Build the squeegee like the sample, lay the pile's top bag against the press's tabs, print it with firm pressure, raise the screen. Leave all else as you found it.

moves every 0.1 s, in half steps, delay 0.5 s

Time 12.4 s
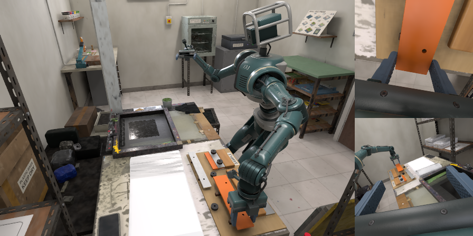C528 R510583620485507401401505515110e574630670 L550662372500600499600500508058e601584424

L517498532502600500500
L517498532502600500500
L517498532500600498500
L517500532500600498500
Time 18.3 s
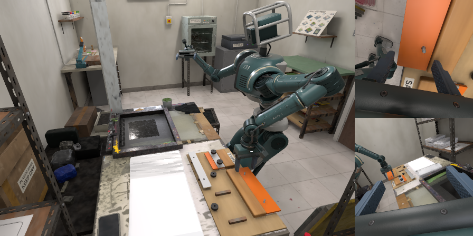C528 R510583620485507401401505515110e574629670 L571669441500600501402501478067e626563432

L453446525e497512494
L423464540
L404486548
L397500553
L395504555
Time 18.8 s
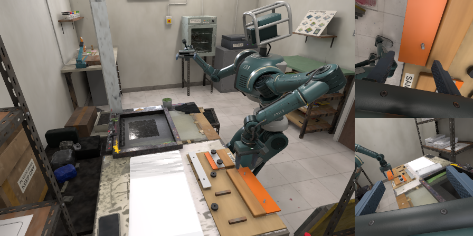C528 R510583620485507401401505515110e574629670 L570661442500600501402500478067e628561434

L395504557500498502500
L395502557
L397502555
L404502550
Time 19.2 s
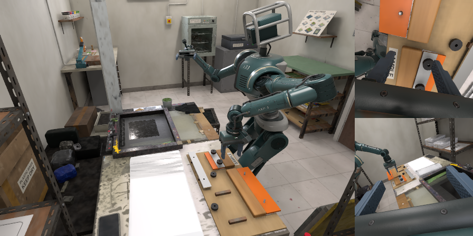C528 R510583620485507401401505515110e574629670 L548657453501600501402501479067e614573426

L421502543
L440502533
L463502522
L485500508
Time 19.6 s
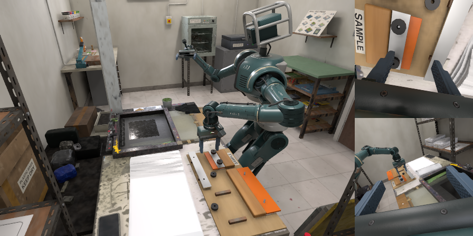C528 R510583620485507401401505515110e574629670 L528658464501600500402501478067e591596425

hold
hold
hold
hold
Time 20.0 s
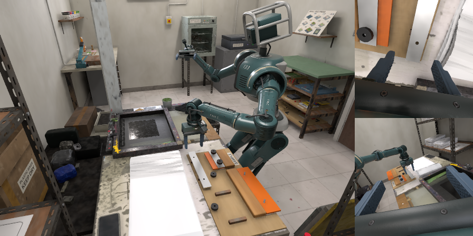C528 R510583620485507401401505515110e574629670 L514658471501600500402501478067e577608431

hold
L502502500
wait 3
L502522502500500500479
L502546502
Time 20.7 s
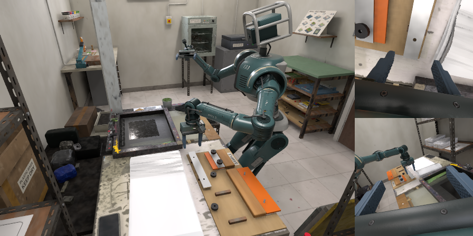C528 R510583620485507401401505515110e574629670 L514658471500600500402500478067e577608431

L502552504
L502546504e502506500
L502538502
L500530500
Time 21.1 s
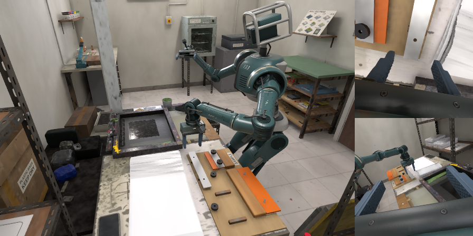C528 R510583620485507401401505515110e574629670 L514660471500600500402500478063e577608431

L502518500
L500506500
hold
hold
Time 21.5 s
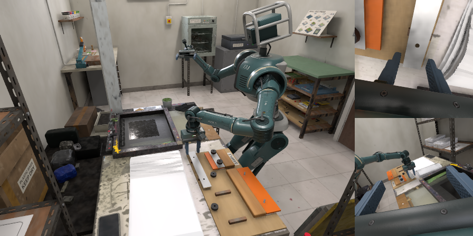C528 R510583620485507401401505515110e574630670 L514670472500600500402500478046e577610432

hold
hold
hold
L500498502
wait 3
L500500500500500500460
L500500500500500500460
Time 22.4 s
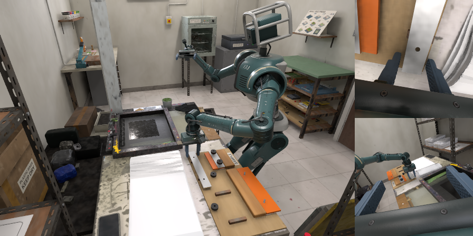C528 R510583620485507401401505515110e574629670 L514672472500600500402500478046e577611432

L500500500500500500460
hold
hold
hold
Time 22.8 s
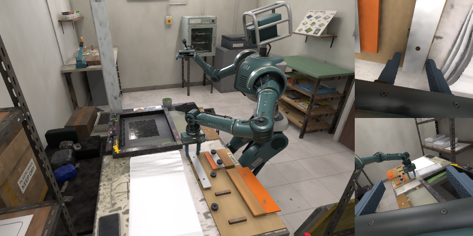C528 R510583620485507401401505515110e574629670 L514672472500600500402500478036e577611432

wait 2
L500486498
L502460498
L520446486
L550452467498500500500
L576468448
L594484438
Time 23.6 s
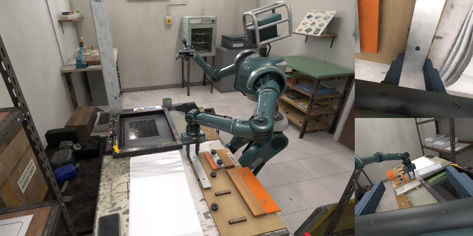C528 R510583620485507401401505515110e574630670 L514672472500600500402500478034e577610432

L600496435
L600500435
L598504437e591402512
L591508440
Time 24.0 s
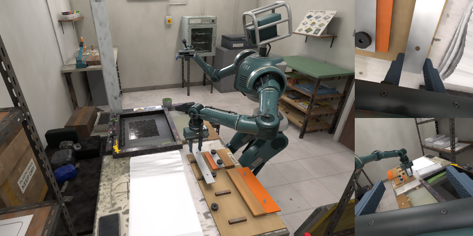C528 R510583620485507401401505515110e574630670 L522662467500600500402500478034e588600426

L576510448
L559510460
L537506476
L515502490
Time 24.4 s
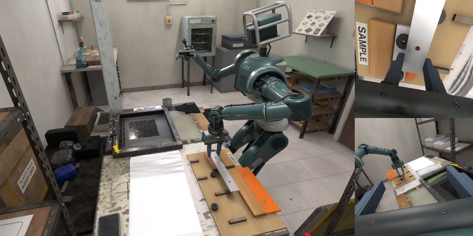C528 R510583620485507401401505515110e574629670 L546662452500600501402500478034e609576425

hold
hold
hold
L523502495498500500500
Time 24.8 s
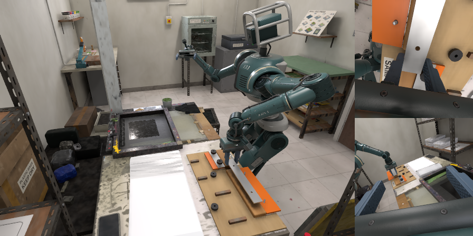C528 R510583620485507401401505515110e574629670 L559663443500600501403500478034e619565429

L543504491
L541504493
L529506495
L517508496
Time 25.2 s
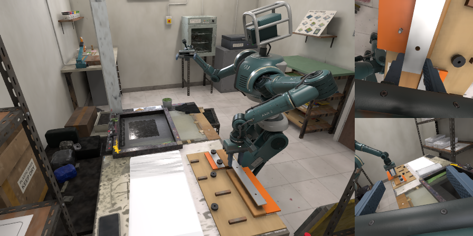C528 R510583620485507401401505515110e574629670 L560664442500600500403500478034e619565429

L506510499
L500512500
L500512500
L500512500
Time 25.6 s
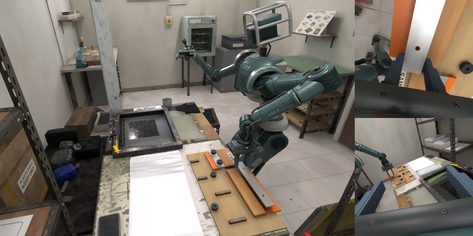C528 R510583620485507401401505515110e574629670 L568665441500600500403500478034e624561432

L500512500
L500508498
hold
L500500500
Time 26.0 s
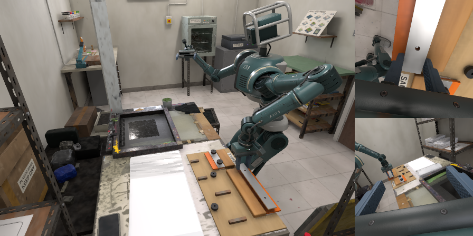C528 R510583620485507401401505515110e574629670 L568668441500600500403500478034e623562432

hold
L500500500500500500510
L500500500500500500508
hold
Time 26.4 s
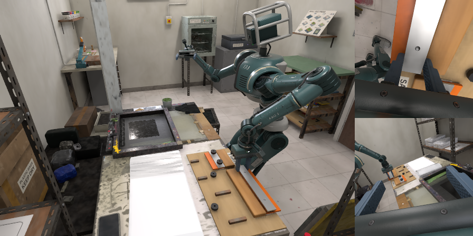C528 R510583620485507401401505515110e574629670 L568669441500600500403500478034e622562431

hold
hold
hold
L500494500
L500470500500498500500
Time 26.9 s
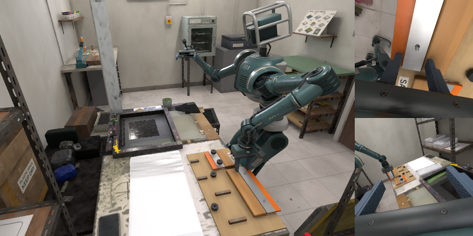C528 R510583620485507401401505515110e574629670 L568669441500600500403500478042e622563431

L496450500500488500500
L486458498500456500500
L474476497500422500500
L468490494500406500500
L466498494500404500500e483518486
L468500496500402502500
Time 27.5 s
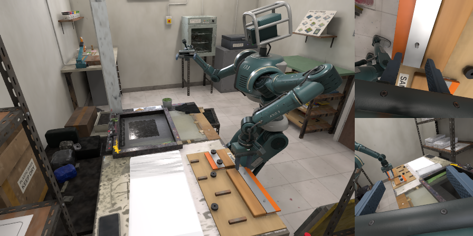C528 R510583620485507401401505515110e574629670 L568662441500600500405500469042e624560433

L468500496500402502500
L468500494500402500500
L468500494500402500500
L468502496500402502500
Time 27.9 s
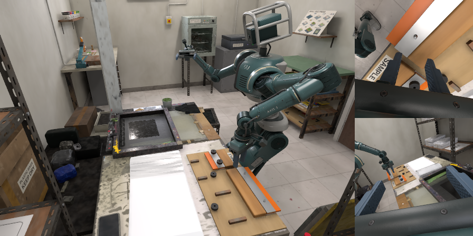C528 R510583620485507401401505515110e574629670 L561660440500600500447500415042e622562431

L468500496500402502500
L468500494500404502500
L468500494500404502500
L468500496500402502500
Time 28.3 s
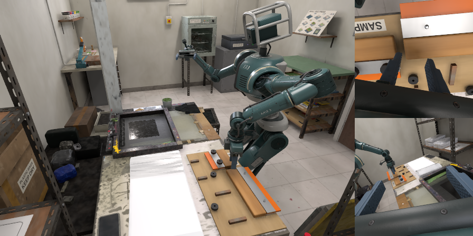C528 R510583620485507401401505515110e574629670 L555660439501600500509500400042e617565429

L468500496502402500500
L468500494502402500500
L468500494500402502500
L470500495498404502500
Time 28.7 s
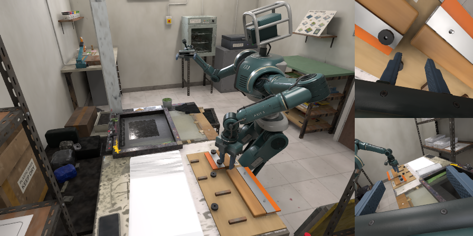C528 R510583620485507401401505515110e574629670 L547660438500600500580500440042e612569427

L470500497500410500500
L474500497500426500500
L482500498500446500500
L492500499500470502500
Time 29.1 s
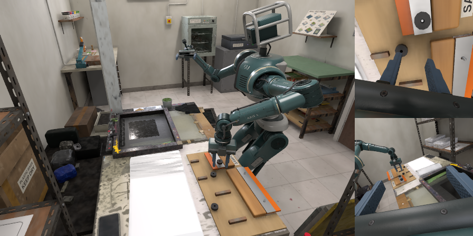C528 R510583620485507401401505515110e574629670 L540660437500600500600500502042e607573426

L498500500500490502500
hold
hold
L500520502
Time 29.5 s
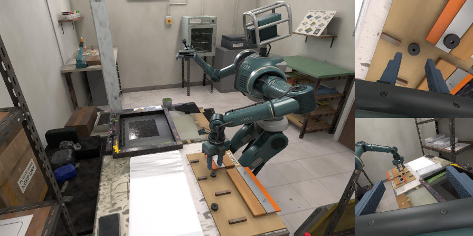C528 R510583620485507401401505515110e574629670 L535660436500600500582500557042e604578425

L502538502
L504544502
L502538502
L500534502
